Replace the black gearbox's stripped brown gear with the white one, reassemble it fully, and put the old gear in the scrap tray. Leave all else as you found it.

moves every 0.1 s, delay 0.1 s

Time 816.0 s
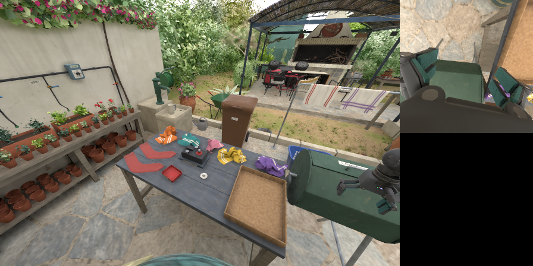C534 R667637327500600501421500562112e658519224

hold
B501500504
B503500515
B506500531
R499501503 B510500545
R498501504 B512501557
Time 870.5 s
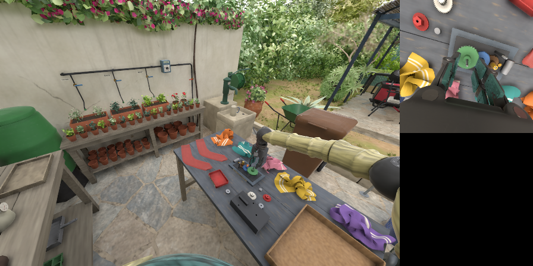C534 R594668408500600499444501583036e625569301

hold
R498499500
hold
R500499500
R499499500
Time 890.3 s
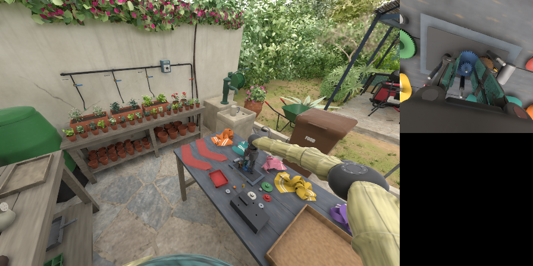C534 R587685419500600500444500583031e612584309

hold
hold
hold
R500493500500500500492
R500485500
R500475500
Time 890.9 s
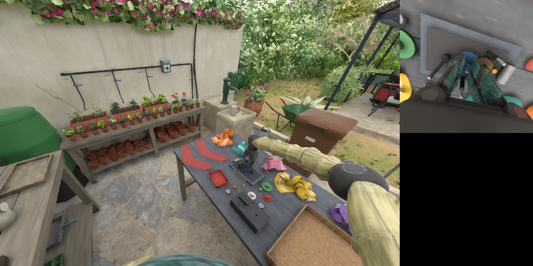C534 R587683418500600500444500583018e613582309

R499467500
R499462500
R498463498
R494473494
R488485489
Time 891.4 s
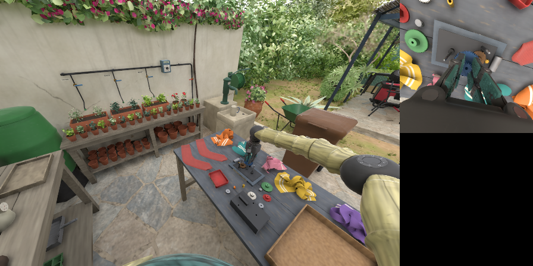C534 R587666418500600500444500583018e616571307

R479502482e505487495
R472515476e504492497
R468526472e504501498
R467535471
R471542474
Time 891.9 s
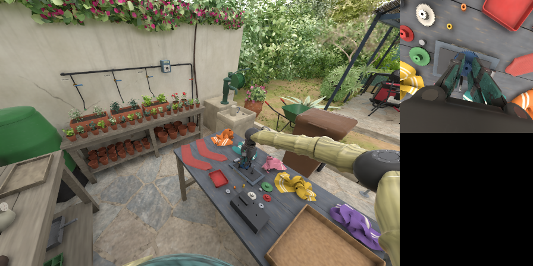C534 R572674405500600500444500583018e618569305

R476543479
R485537487
R493530494
R498521498
R499514499
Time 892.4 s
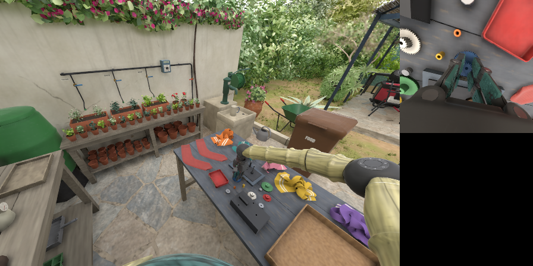C534 R564692399500600500444500583018e617578307

R500505500
R500501500
hold
hold
R500500500500500500516
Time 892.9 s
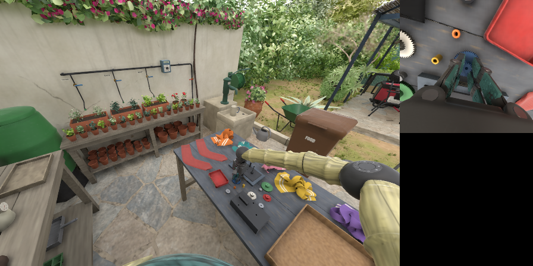C534 R564694399500600500444500583018e617579307

hold
hold
hold
R499497500
R499491500
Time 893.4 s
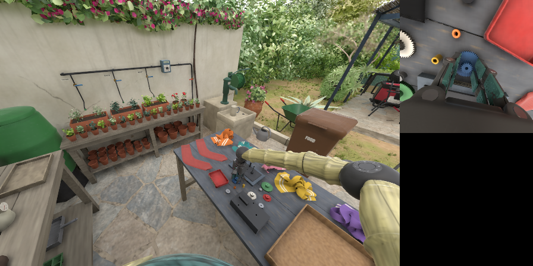C534 R564693398500600500444500583034e617579307

R501481502
R504470505
R508463513
R514461523
R520463533
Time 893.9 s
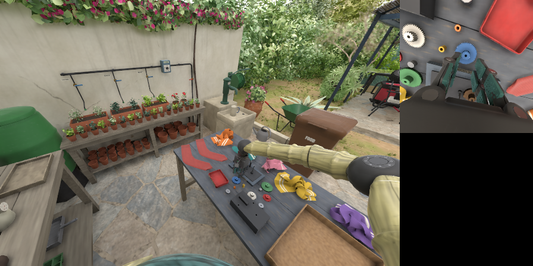C534 R568678404499600500444500583034e617571306

R524471540
R524481542
R523489539
R518494530
R512497520
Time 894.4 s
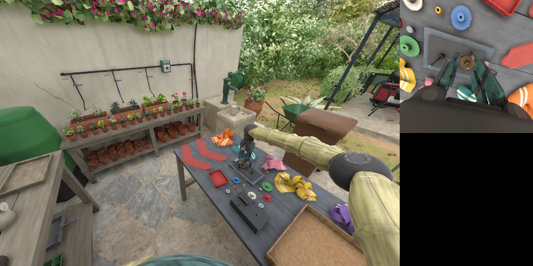C534 R580668424499600499444500583034e607576312

R507499510
R502499504
hold
R500500500
hold
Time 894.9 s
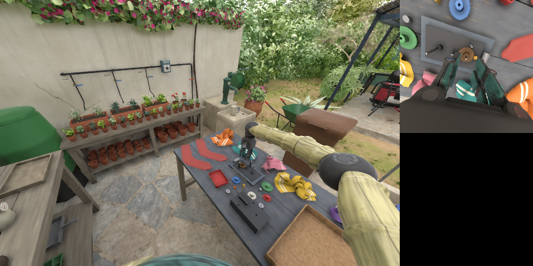C534 R582667427499600500444500583034e605578314

R500504500
R500509500
R500518500e496506502
R500526500e494513503
R499531499
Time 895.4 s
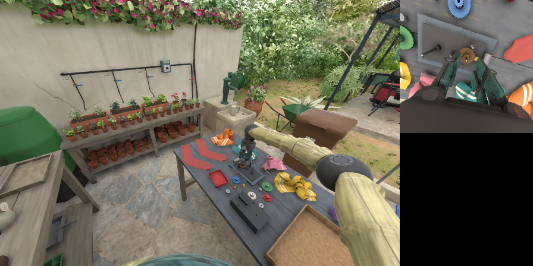C534 R582676427499600500444500583034e603581314

R499531499
R499526500
R499518500
R500511500
R501505500
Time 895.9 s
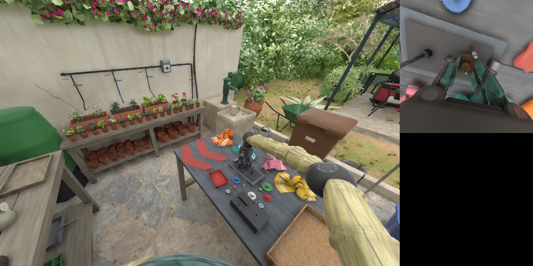C534 R582687427499600500444500583034e601590315

hold
R500500499
R499500500500500499475
hold
R500500500500500500500
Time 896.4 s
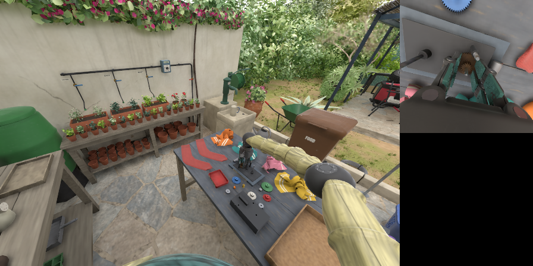C534 R582688427500600499444501583016e600590315

hold
R500500500
hold
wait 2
R500492500
R500483500
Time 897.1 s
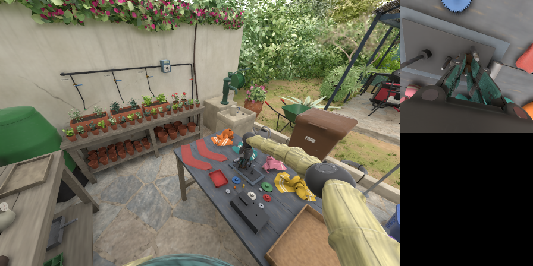C534 R581687427500600500444500583015e601589315

R500470500
R500462500
R499460500
R495463499
R482475493
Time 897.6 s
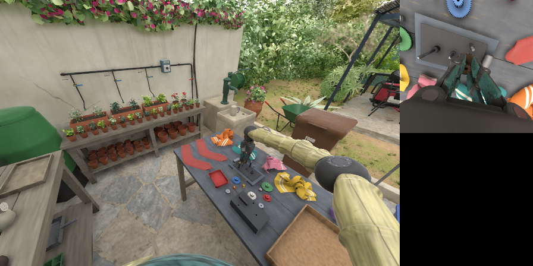C534 R581670427500600500444500583015e605577314

R468490486
R455509482e496490502
R451525481
R457540483
R468549487
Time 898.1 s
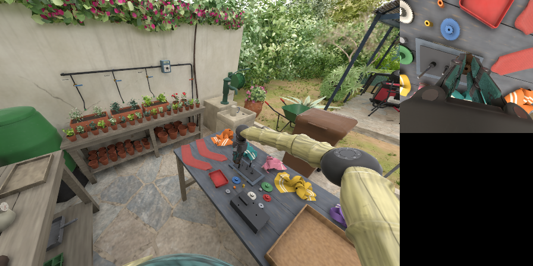C534 R559676418501600500444501583015e603575315

R481547492
R490539496
R496526498
R498515499
R499506500
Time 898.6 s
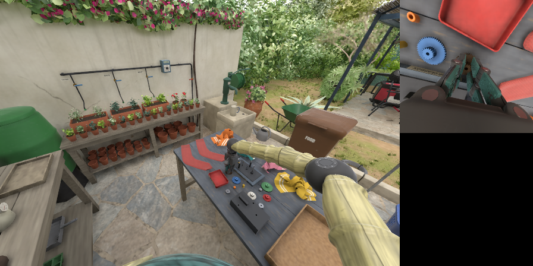C534 R553694416500600500444500583015e599586316

R500502500
hold
hold
R500500500500500500518
hold
hold
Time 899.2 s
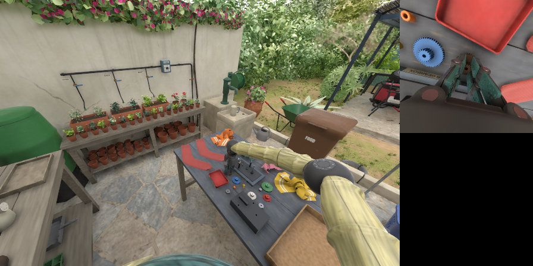C534 R553694416500600500444500583033e598587316

hold
R500496500
R500490500
R502484496
R506479491
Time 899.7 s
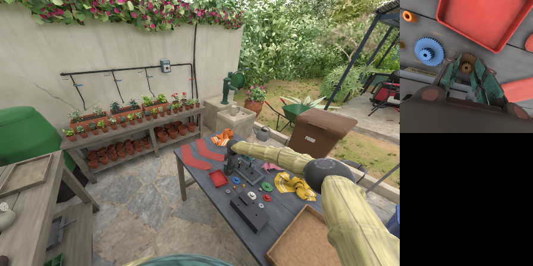C534 R553692415500600500444500583033e600584316

R514481480
R522490466e536474480
R528498455
R531501451
R533502449
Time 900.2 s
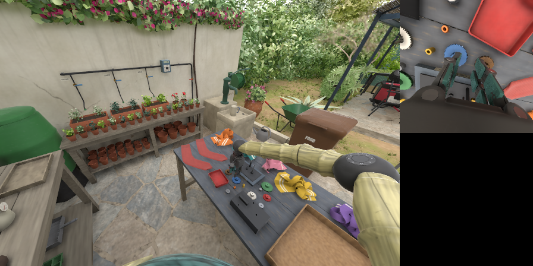C534 R566685397500600501444500583033e619571305

R532503449
R530503451
R527503456
R521502466
R514502478
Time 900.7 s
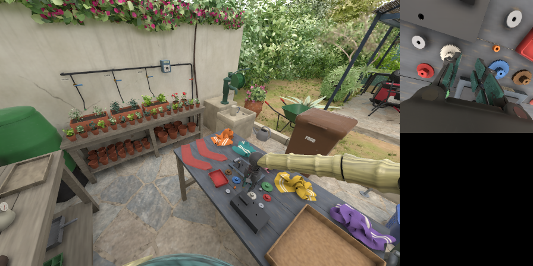C534 R579686374500600501444500583033e637564289

R507502488
hold
hold
hold
R500506500
